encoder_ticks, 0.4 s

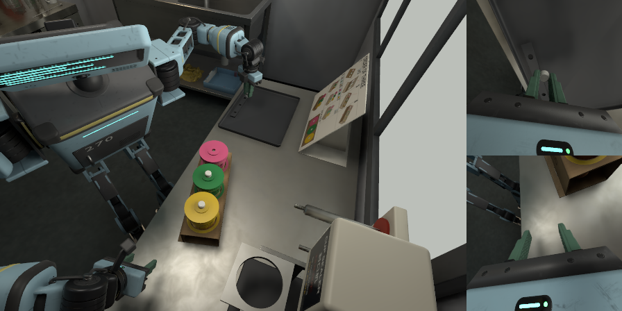R joints 128 41 -103 90 -50 74 -83, 508 -144 72, -31 49 -82, 84 54 0, 55. L joints 119 132 -86 122 -88 91 -105, 171 604 70, -1 1 -100, 100 -8 -1, 18. Torso joints 331. Base. Camera 801 -117 751, -45 46 -77, 69 73 3
3506,2518,881,3070,1479,2893,1106,55,3407,3552,1065,3434,1047,3080,852,18,331,0,0,2048

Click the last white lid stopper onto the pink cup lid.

3506,2518,881,3070,1479,2894,1107,55,3401,3449,1175,3543,1118,3146,1081,0,331,0,0,2048
